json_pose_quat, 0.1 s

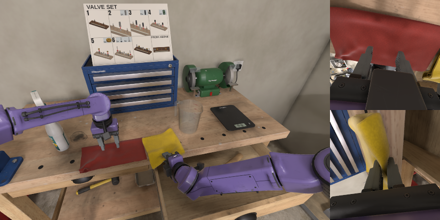R 559 85 888, 73 51 -45, -37 -25 -89, 15. L 541 325 938, 0 0 -100, 41 -91 0, 50. Base. Head 10 35. Camera 136 15 1437, 81 14 -57, 18 -98 0
{"right": {"position": [0.559, 0.085, 0.888], "rotation": [0.465, -0.753, 0.396, -0.243], "gripper": 0.015}, "left": {"position": [0.541, 0.325, 0.938], "rotation": [0.002, -0.978, -0.210, -0.002], "gripper": 0.050}, "base": [0.000, 0.000, 0.000], "head": [0.176, 0.609]}

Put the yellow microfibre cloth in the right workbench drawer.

{"right": {"position": [0.563, 0.087, 0.893], "rotation": [0.465, -0.754, 0.396, -0.243], "gripper": 0.008}, "left": {"position": [0.541, 0.325, 0.937]}}
